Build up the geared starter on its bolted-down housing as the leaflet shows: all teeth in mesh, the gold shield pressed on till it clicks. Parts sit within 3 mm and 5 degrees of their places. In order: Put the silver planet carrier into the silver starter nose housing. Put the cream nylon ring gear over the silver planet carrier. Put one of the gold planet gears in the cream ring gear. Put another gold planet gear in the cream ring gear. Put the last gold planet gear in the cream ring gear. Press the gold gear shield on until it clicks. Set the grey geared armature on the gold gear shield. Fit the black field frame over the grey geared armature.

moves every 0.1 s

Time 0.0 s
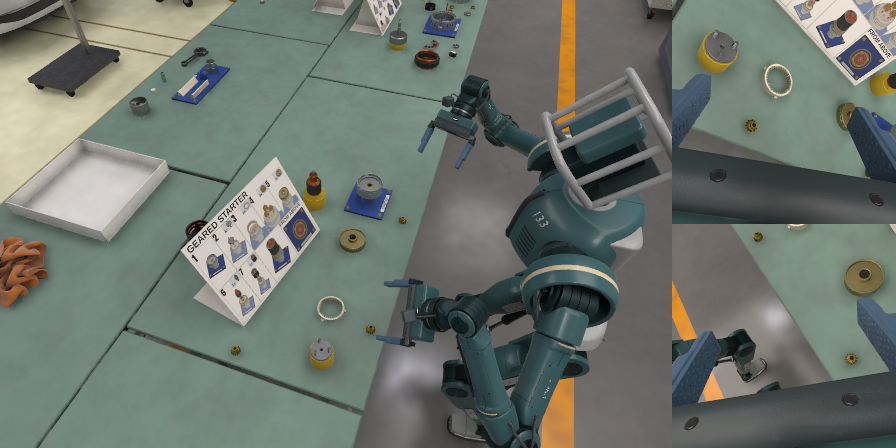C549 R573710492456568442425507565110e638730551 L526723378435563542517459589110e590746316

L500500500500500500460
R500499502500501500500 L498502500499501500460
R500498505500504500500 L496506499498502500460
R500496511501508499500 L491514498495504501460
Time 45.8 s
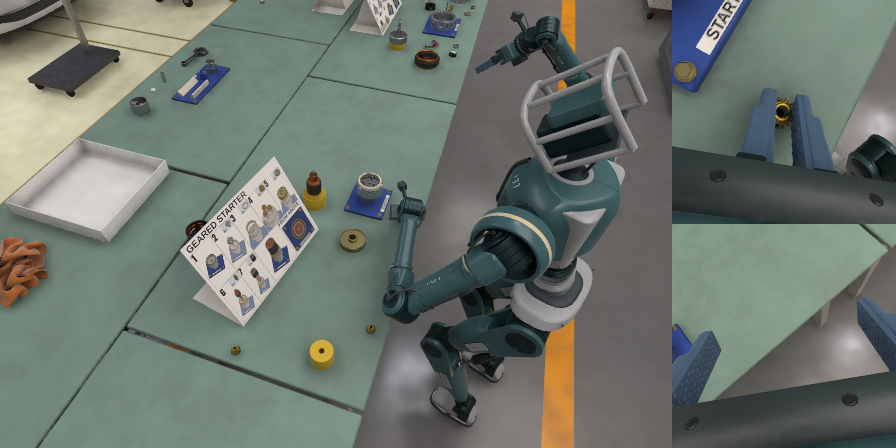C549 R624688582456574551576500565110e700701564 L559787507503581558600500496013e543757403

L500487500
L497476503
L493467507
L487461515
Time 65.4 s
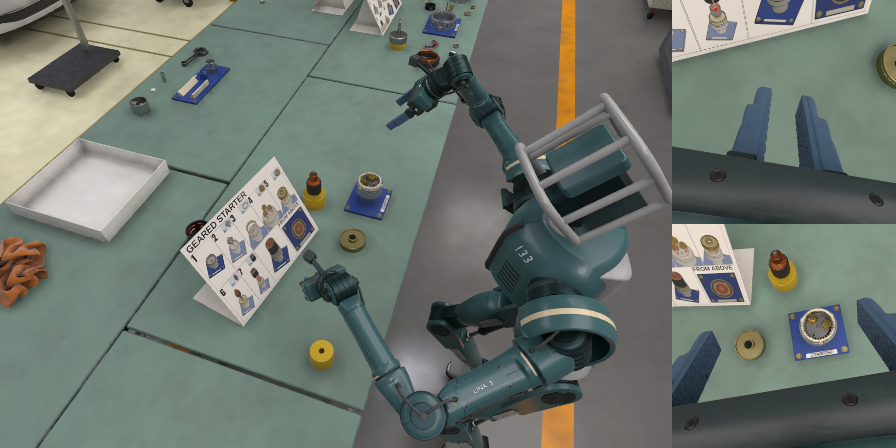C549 R540688512436574520529500596110e614701537 L484749415465572560586499550021e543725320

B498512525
B499506513
hold
hold
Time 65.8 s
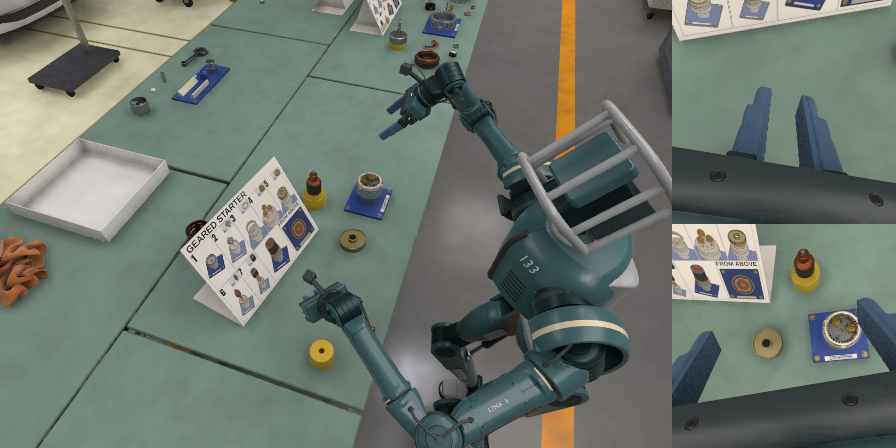C549 R535688504435574517525500597110e608701532 L484749404462572558584499555021e548725313

hold
hold
R500501499500500500460
R500504495500498500460e503499501
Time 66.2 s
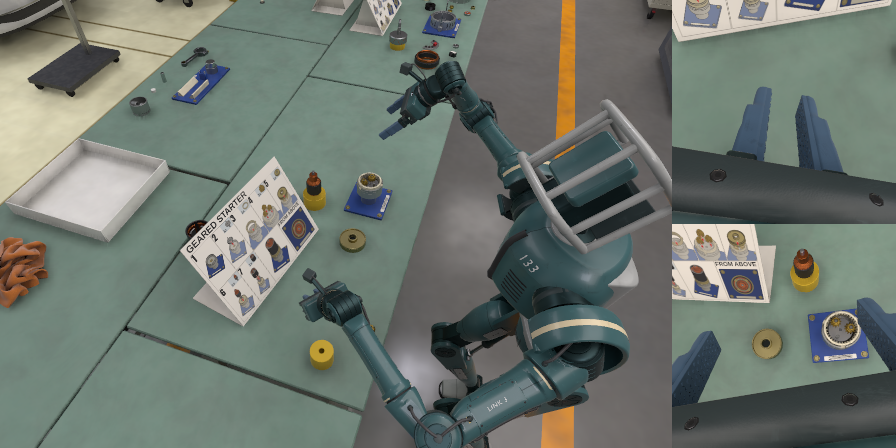C549 R535688504435574516525500597106e608701533 L484749405462572558584500554021e547725313

R499509489500496500460e507498502
R498519480500493499460e508499503
R498528471500490499460
R498533464501488499460
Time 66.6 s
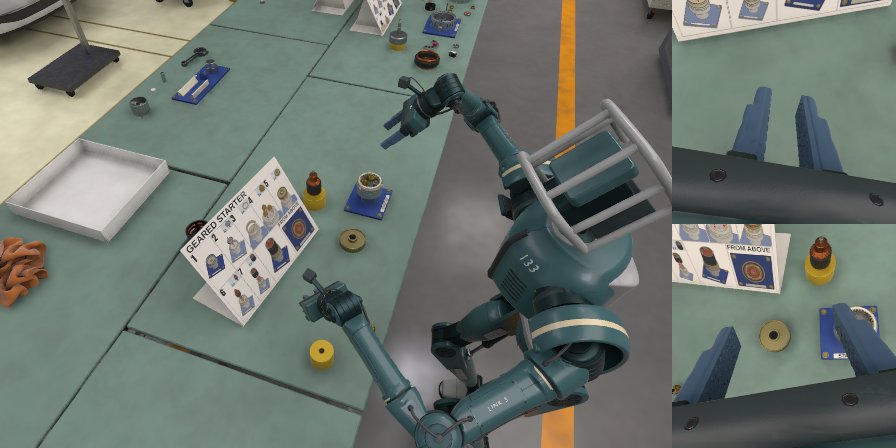C549 R534696496434575510515500599070e611702533 L484749405462572558584500554021e547725313

R497535460501486499460
R495537458500485499500
R493537458500485499500
R488536459500485498500
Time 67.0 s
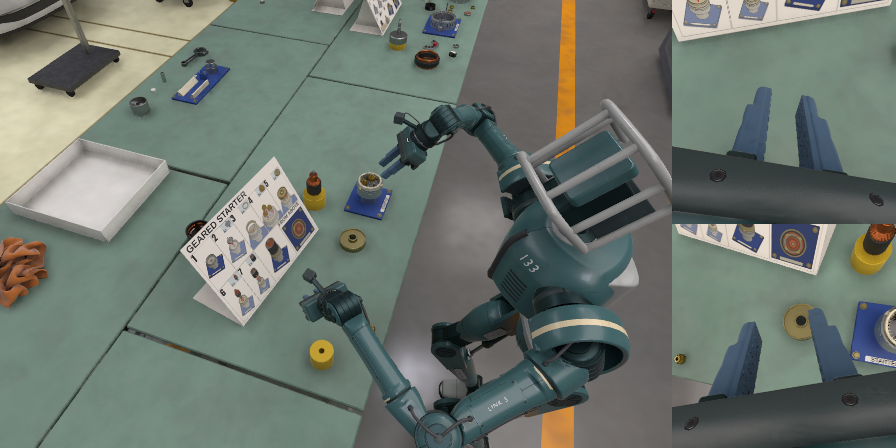C549 R532712478435576497494499600034e608706532 L484749405462572558584500554021e547725313

R484536460500485498500
R485536460500486499500
R489537460500486499500
R493537459501487499500e478518488
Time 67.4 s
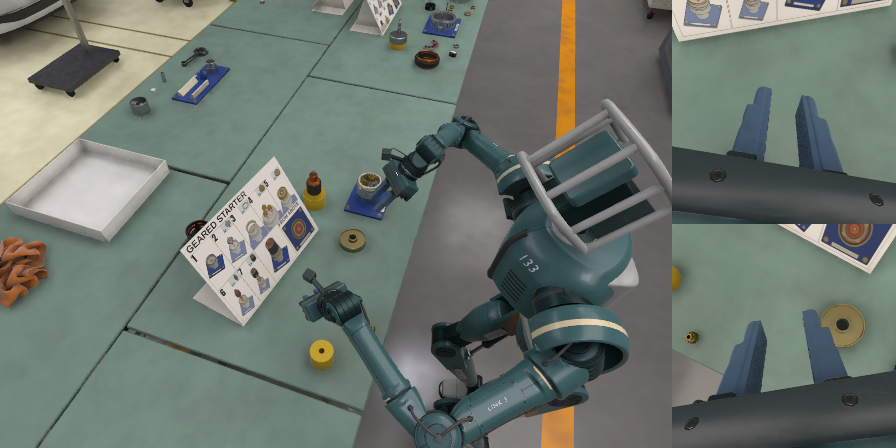C549 R527728460439577483472499596030e598715528 L484749405462572558584500555021e547725313

R496538460501487499500
R501538460500487499500
R505538460500487499500
R509537459500487499500
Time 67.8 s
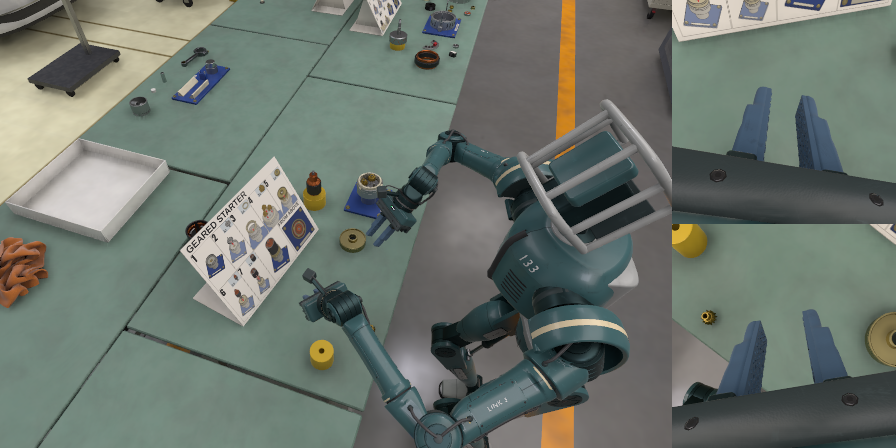C549 R527744443445579472454499589030e590724522 L484749405462572558584500555021e547725313

R512537460500486499500
R511537460500486499500
R508537460500486499500
R504537460501486499500
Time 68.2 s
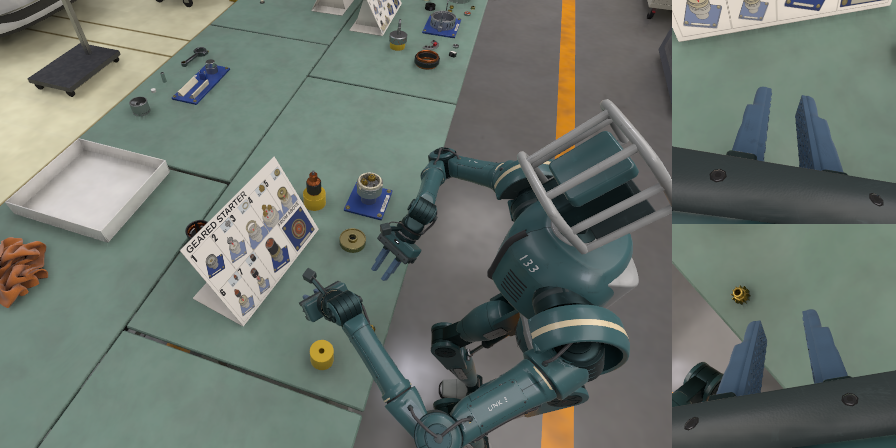C549 R531761425453579462436499577030e585735514 L484749405462572558584500555021e547725313

R501537461501487499500
R498535466500489499500
R496531473500492499500
R494523483500496500500
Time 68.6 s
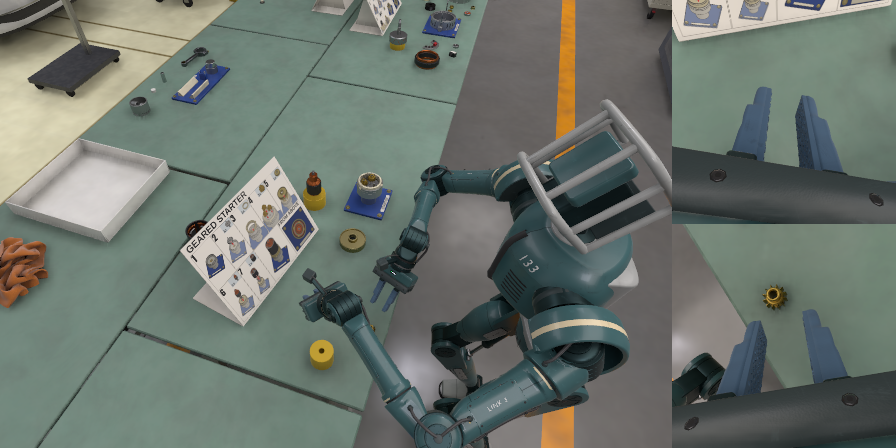C549 R530776410461581455424500565030e580743504 L484749405462572558584500555021e547725313

R495515491
R497507496
Re498498500
R500500500
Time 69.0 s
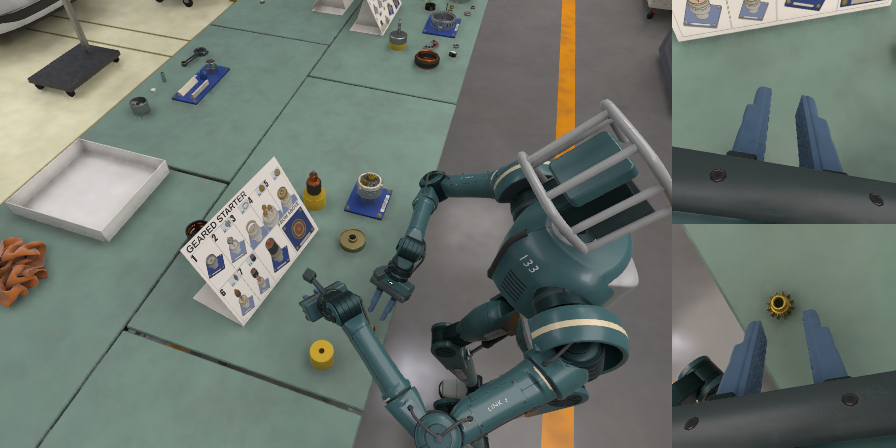C549 R529780407461580455424499565030e579745501 L484749405462572558584500554021e547725313

hold
hold
hold
R500500501
hold
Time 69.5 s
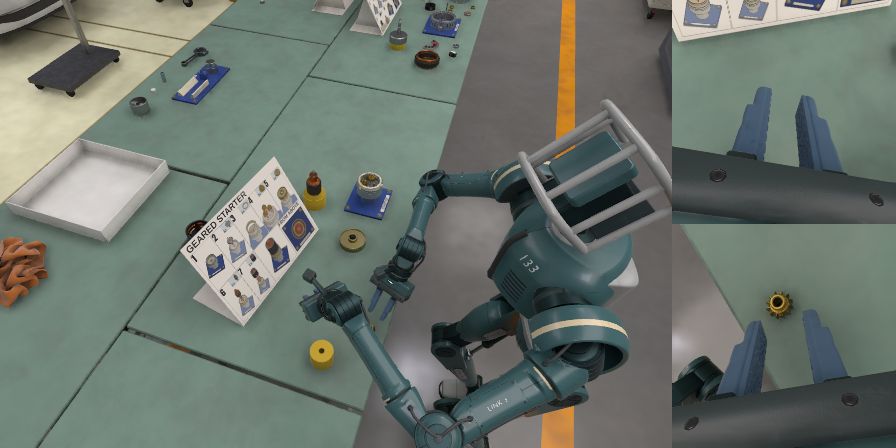C549 R529780408461580455424499565030e579744502 L484749405462572558584500554021e547725313

hold
hold
R499502497
R497505494500499499500
R494510489
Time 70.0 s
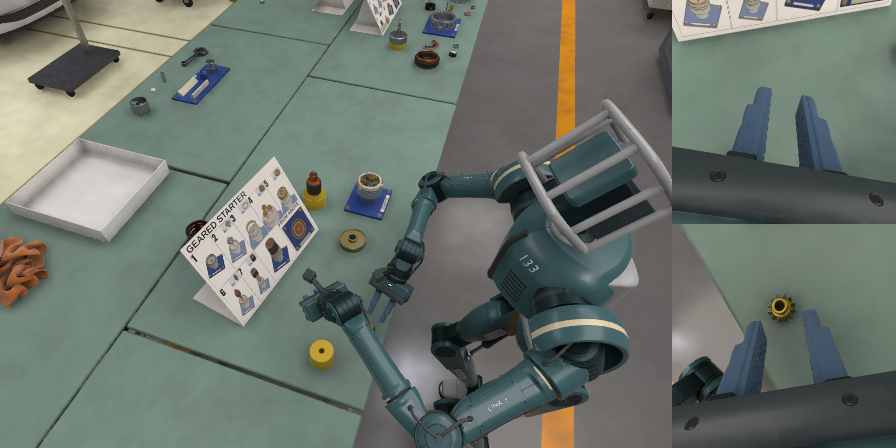C549 R528781406462581455423500564030e578745500 L484749405462572558584500554021e547725313

R491513486
R492512486
R493508490
R495505494
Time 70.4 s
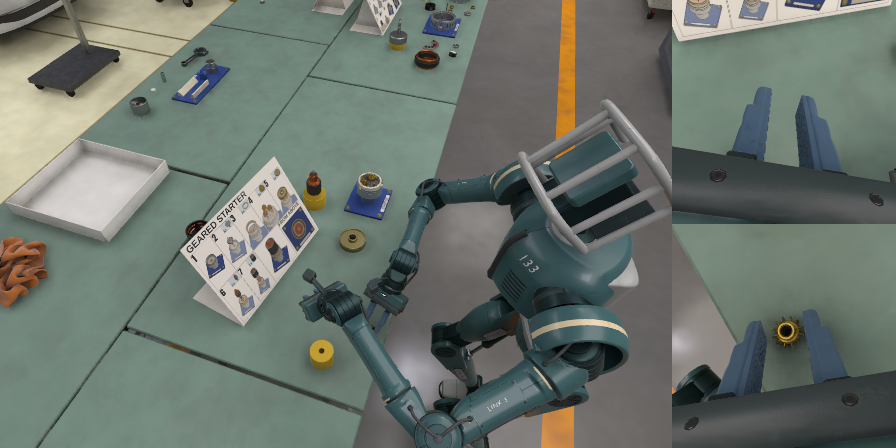C549 R525786401462581455423500564030e576747495 L484749405462572558584500555021e547725313

R497503497
hold
hold
R500500500499500500469
hold
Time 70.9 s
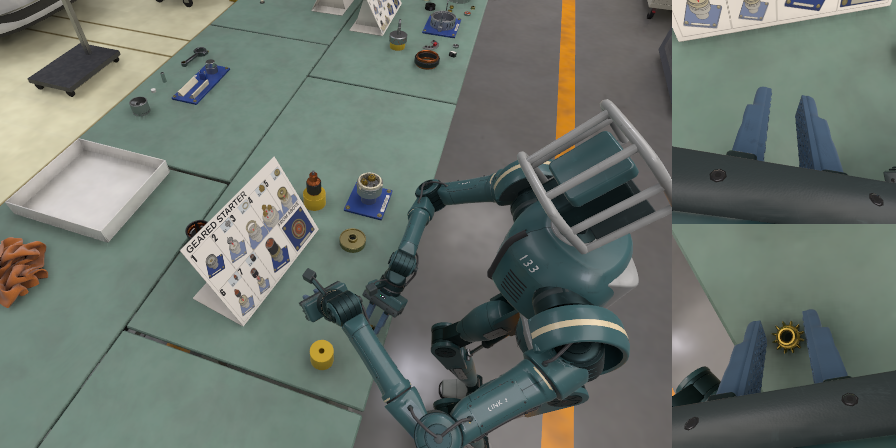C549 R524786400462580454423500564030e576748494 L484749405462572558584500554021e547725313

R500499501500500500500
hold
R500500500
hold
hold
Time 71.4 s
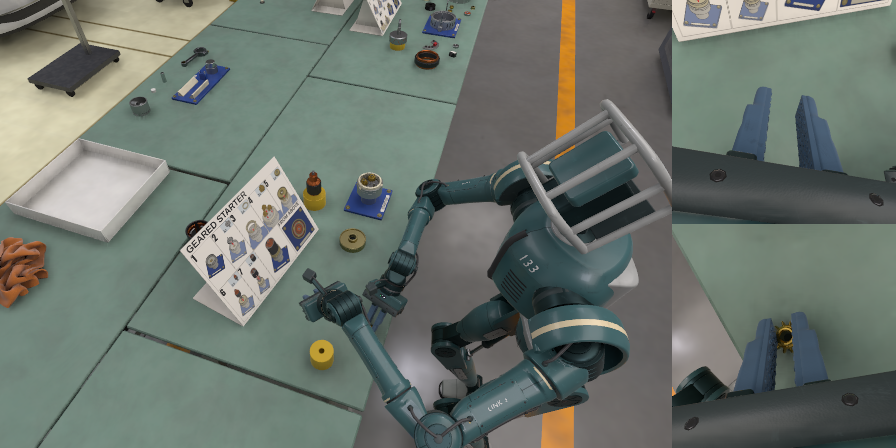C549 R524786400462580454423500564014e576748494 L484749405462572558584500554021e547725313

hold
R500493500
R500485500
R503473503500501500500
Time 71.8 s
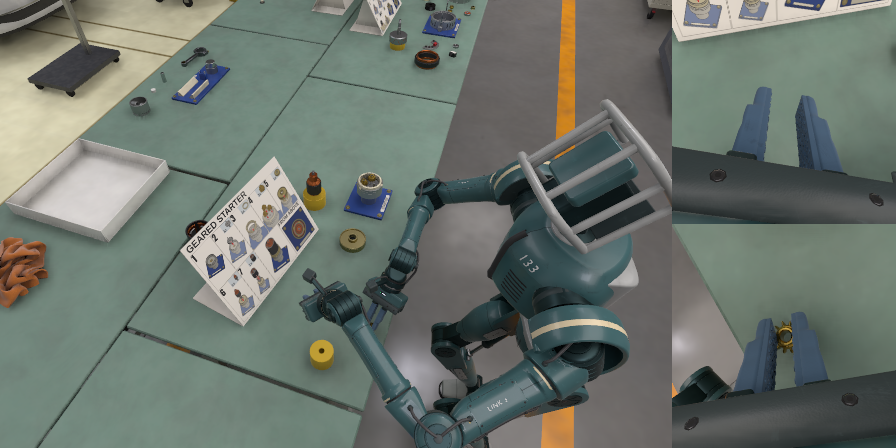C549 R525782400462580454423501564014e575747494 L484749405462572558584500554021e547725313

R507462506500503500500
R512455511500504500500
R516452515500505500500
R518451517500506500500
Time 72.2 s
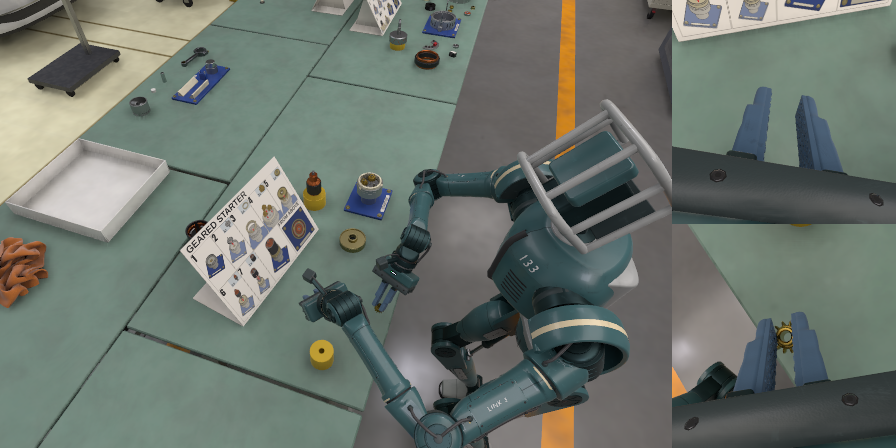C549 R530762406459580457428500569014e573741498 L484749405462572558584500554021e547725313

R518451517500506500500e493477510
R515451516500506499500
R512450515500506499500
R508448513500506500500
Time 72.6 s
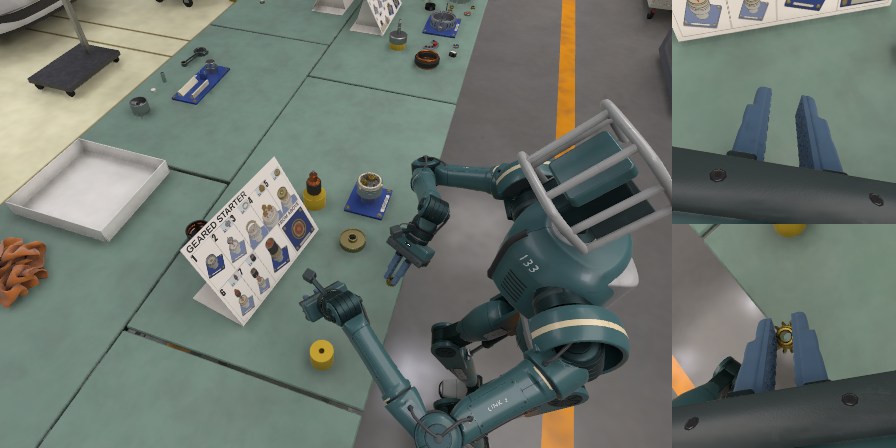C549 R536741413455580460434501575014e570731502 L484749405462572558584500554021e547725313

R504447512500506500500
R506447513500506499500
R509448516500506499500e490460502
R512450520500506500500e499452513
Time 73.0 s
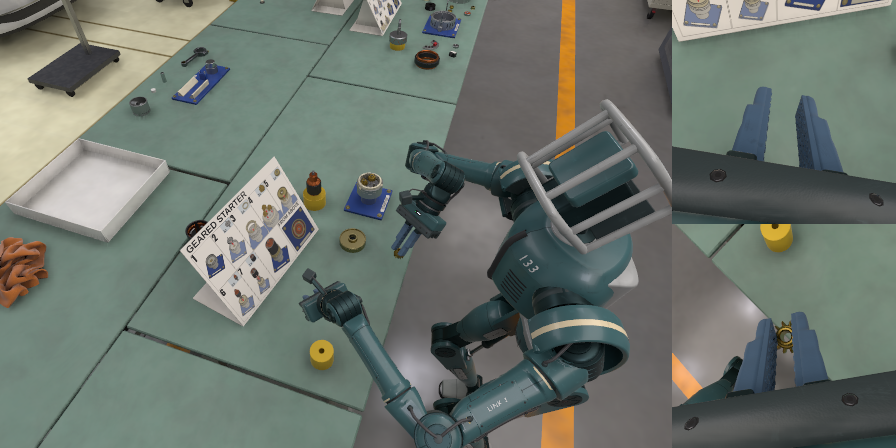C549 R540718419452580465441501581014e564716502 L484749405462572558584500554021e547725313

R515452524500506500500e508449519
R517456529500506500500e519452525 Le500500500
R518461534500506500500e527460528
R519467539500507499500e535469531
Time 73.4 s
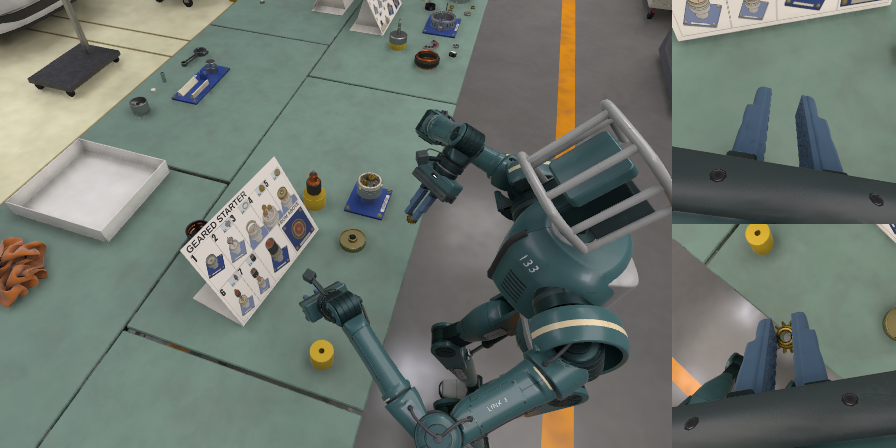C549 R547700433449580470449500586014e572696512 L484749405463572558584500554021e547725313

R518473544500507499500e543480534
R517480549500506500500
R515487552500506500500
R512496554500507499500
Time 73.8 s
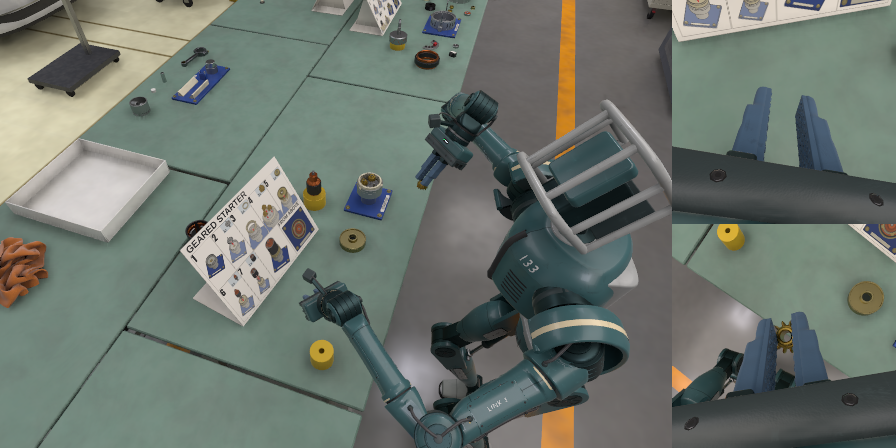C549 R554692454446580475458500591014e591693526 L484749405462572558584500554021e547725313

R510503555500507499500
R508510554500507500500
R505515553500507500500
R501520552501507500500
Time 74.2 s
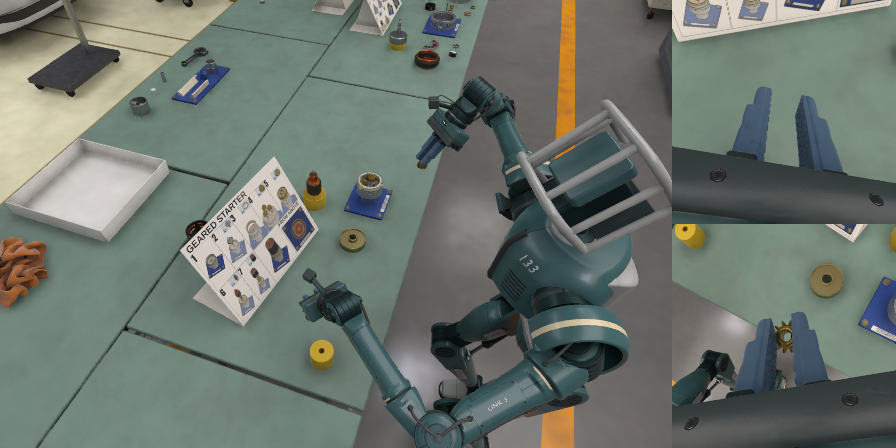C549 R557697477444581480468501595014e622698534 L484749405462572558584500554021e547725313

R496523551501507500500
R491527548501507500500
R487530545500507501500
R483534540500507501500
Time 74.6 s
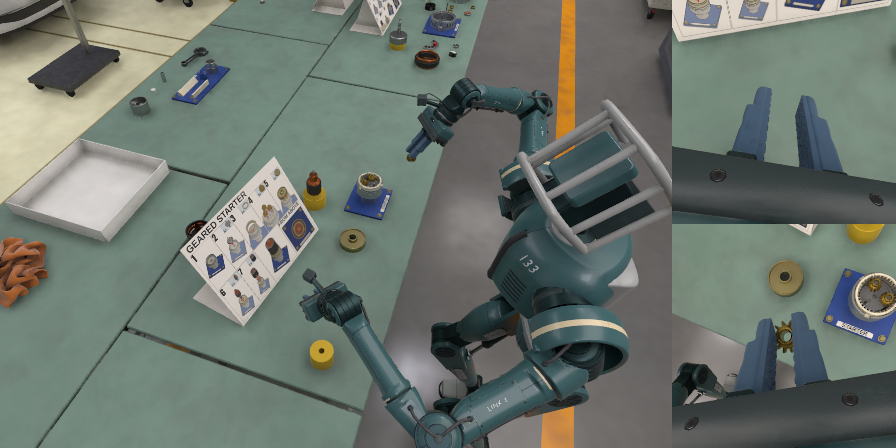C549 R553710498442580486477501597014e648694531 L484749405462572558584500554021e547725313

R481538537501508500500
R480541532501507500500
R478542529500507500500
R478543528500507500500
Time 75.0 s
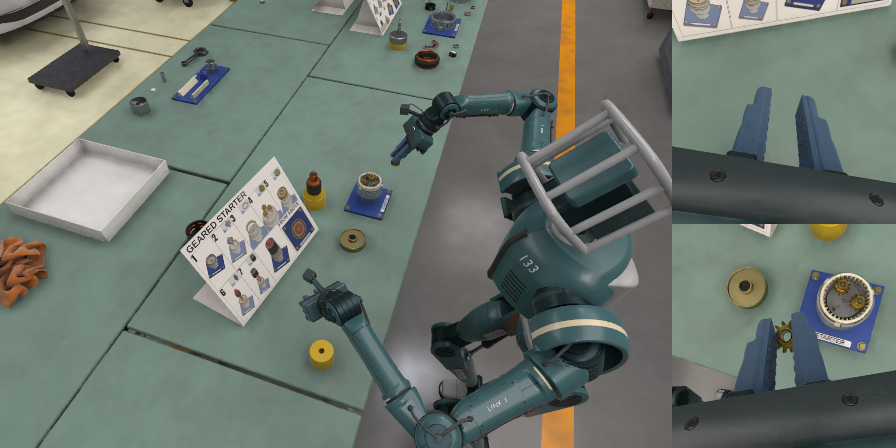C549 R544728511441581492488501599014e650692530 L484749405462572558584500555021e547725313

R477544526500506500500
R477544526500506500500
R478543524500506500500
R482539519500505500500
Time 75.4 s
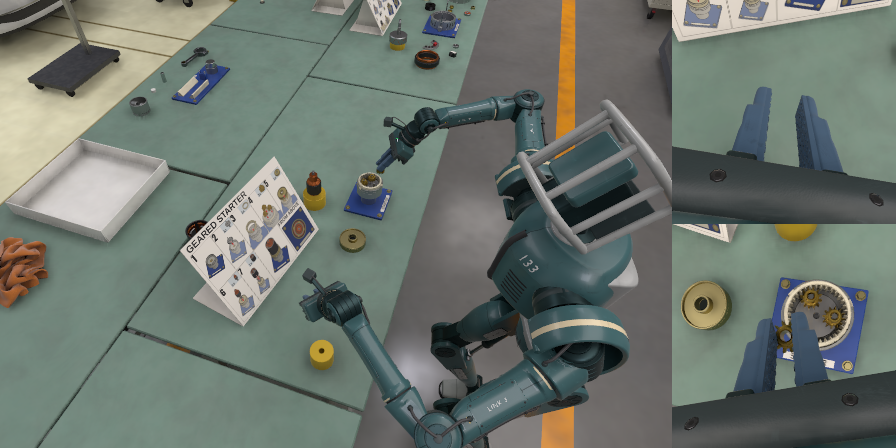C549 R535746523441581497496501600014e643694532 L484749405462572558584500555021e547725313

R487533513500504500500
R493525507
R497517502
R499509500
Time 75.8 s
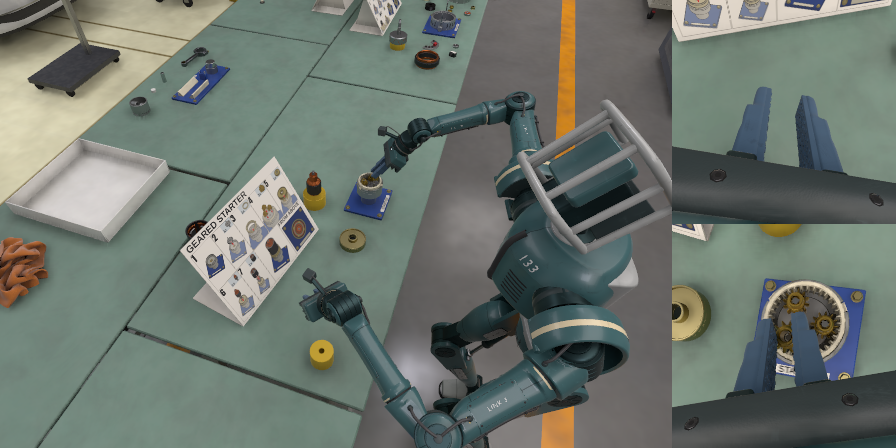C549 R532756526441581499499501600014e638696533 L484749405462572558584500554021e547725313

hold
R500500499
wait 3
R499501500
R499502499500498500500
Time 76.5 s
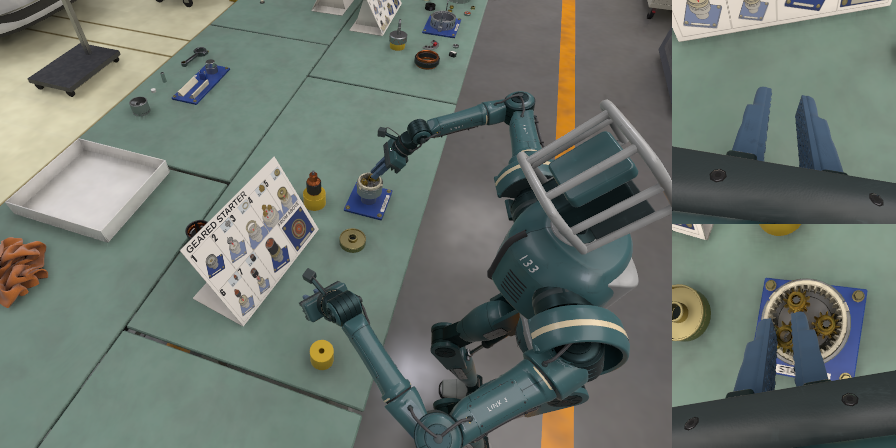C549 R532756525441581499499501600014e638696533 L484749405462572558584500554021e547725313

R499504499500497500500
R500505499500497500500
R500506500500497500500
R500506500
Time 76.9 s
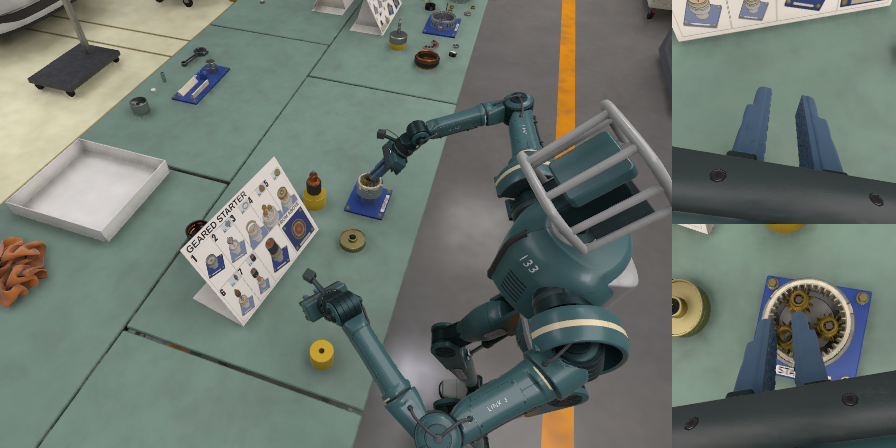C549 R532758525441581496494501600014e637697534 L484749405462572558584500554021e547725313

R500506500500499499500
R500505500
R500505500
R500506500
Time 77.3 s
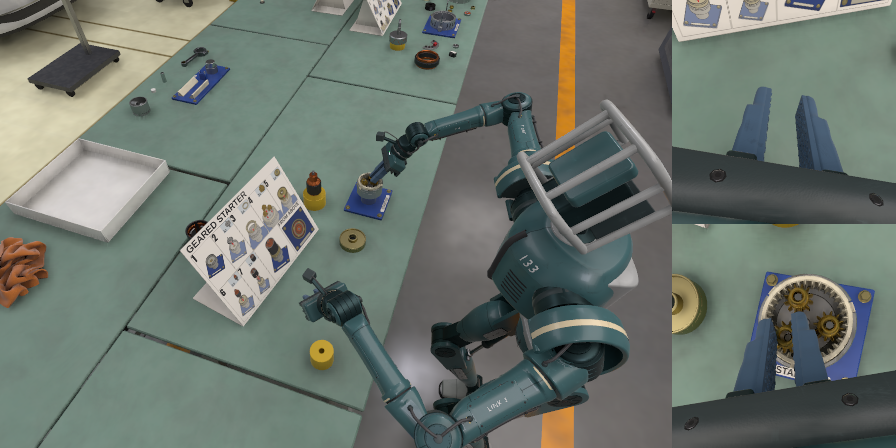C549 R532761525442581495493501600014e637697534 L484749405462572558584500554021e547725313

R500506500
R500505499
R500505499
R500505500
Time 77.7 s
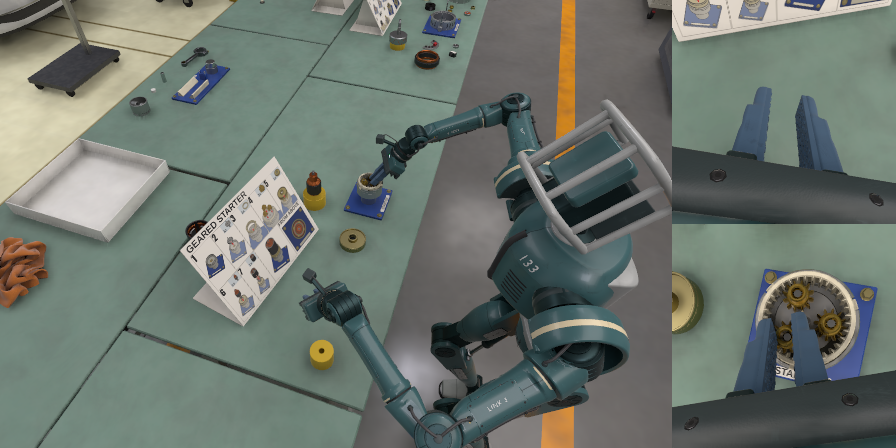C549 R532763525442581495493501600014e636698534 L484749405462572558584500554021e547725313

R500504500
hold
hold
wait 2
R500500500500500500510
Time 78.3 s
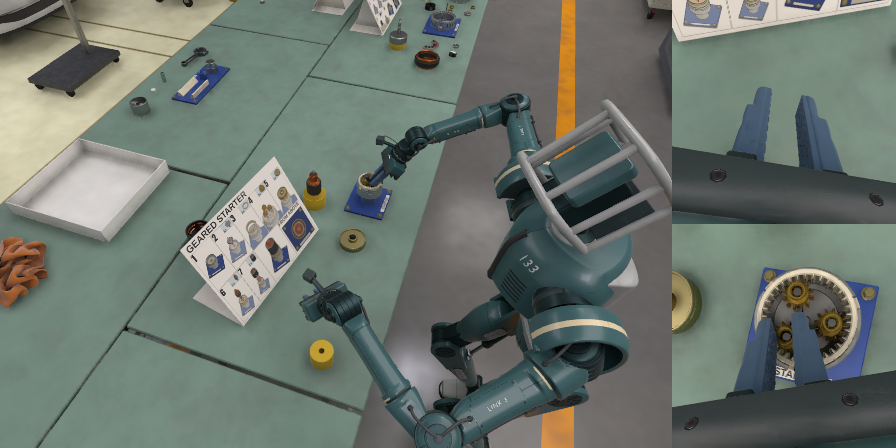C549 R532764525442581495493501600014e636698534 L484749405462572558584500554021e547725313

R500500500500500500507
hold
hold
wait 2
R501494500
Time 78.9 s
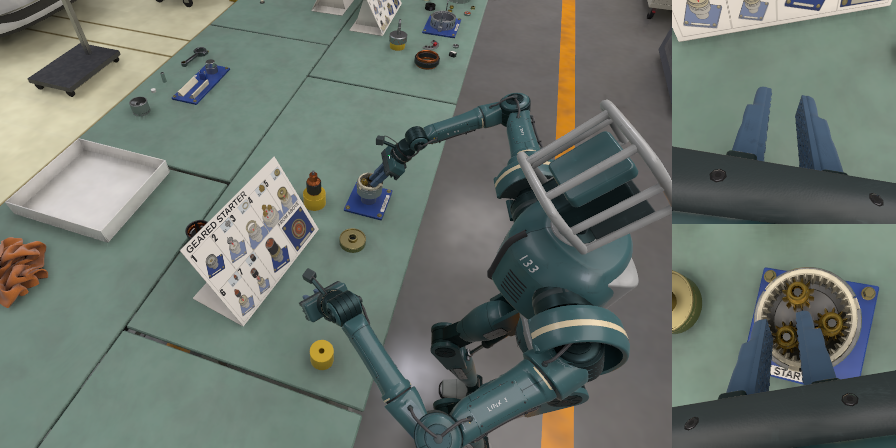C549 R532764525442581495493501600021e636698534 L484749405462572558584500554021e547725313

R501487498
R500478488
R497474476
R493483463500499501500
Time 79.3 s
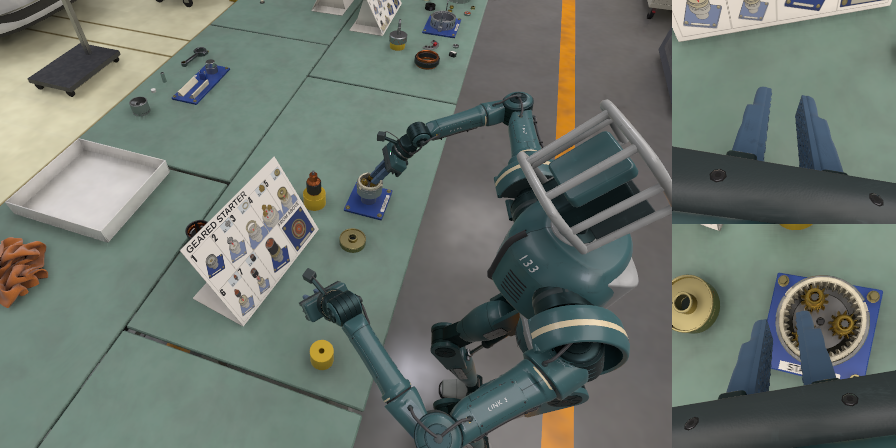C549 R532756520442581496493501600021e637697534 L484749405462572558584500554021e547725313

R490498453500499501527
R489514451
R489524453
R490530455
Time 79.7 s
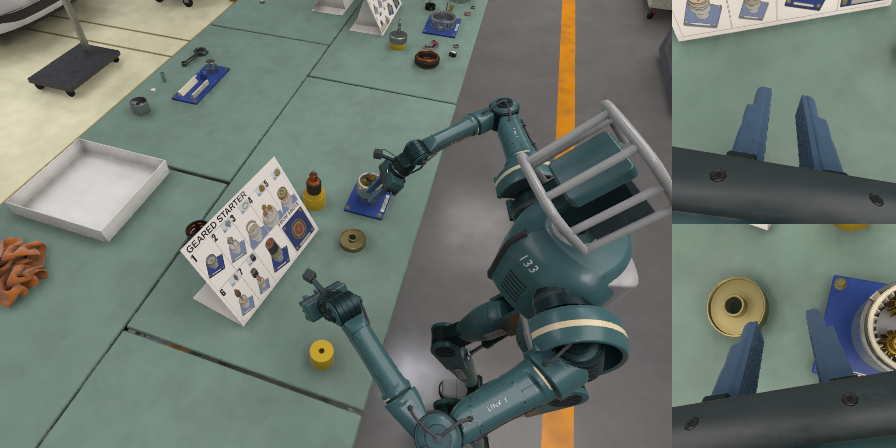C549 R527760500441581495492500600040e627703535 L484749405462572558584500555021e547725313

R490532458500499500500e466523497
R489532465e468522495
R487529473e472520494
R490524485500500501500
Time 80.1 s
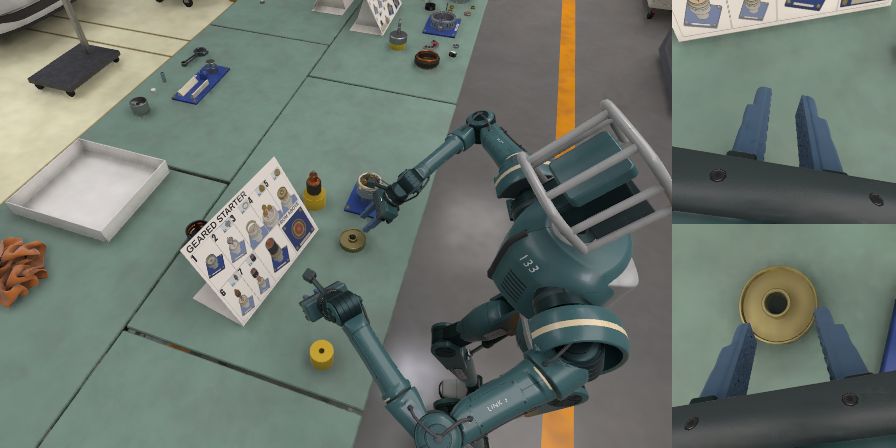C549 R522773484441581495491500600048e613713533 L484749405462572558584500555021e547725313

R492516495
R496507500
R499502499
hold
hold
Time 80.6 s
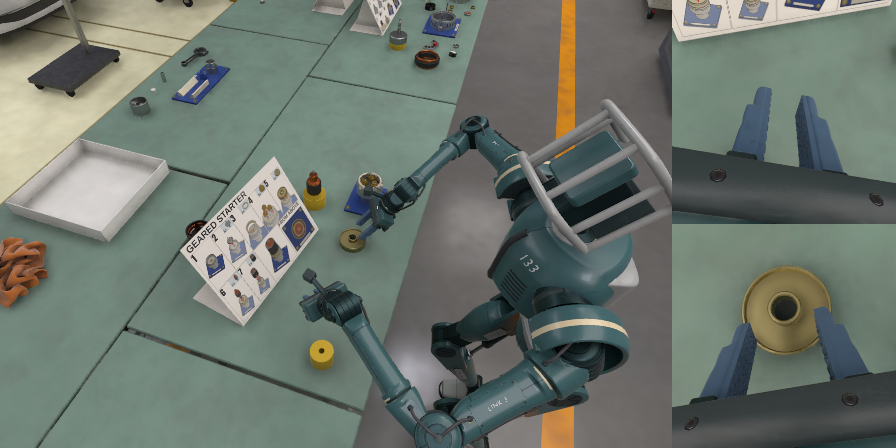C549 R520778482440580495491500600048e610716531 L484749405462572558584500554021e547725313

R498503500
R495507500500500499500
R490513500
R487516499
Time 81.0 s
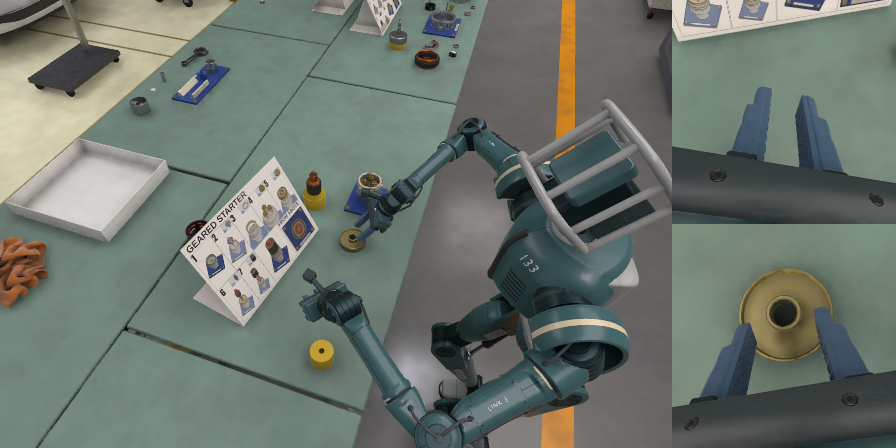C549 R518781482441581495491500600048e608718531 L484749405462572558584500554021e547725313

R487515499
R489511499
R493506499
R497503500
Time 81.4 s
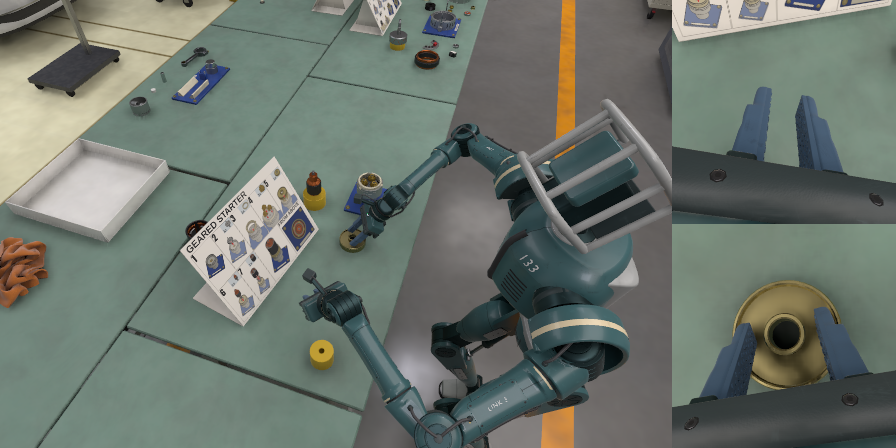C549 R513786482441581495491500600048e604721529 L484749405462572558584500555021e547725313

hold
hold
R500500500500500500460
R500500500500500500460
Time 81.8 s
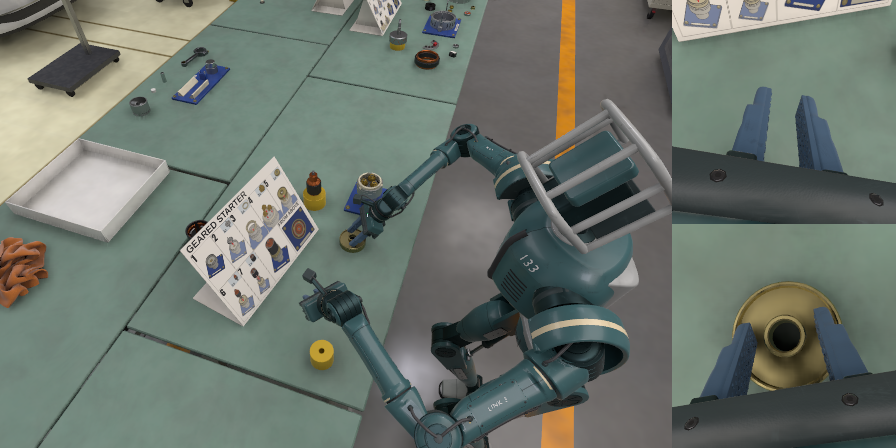C549 R513786482441581495491500600042e604722528 L484749405462572558584500554021e547725313

R500500500500500500460
R500500500500500500462
hold
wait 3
R500496500
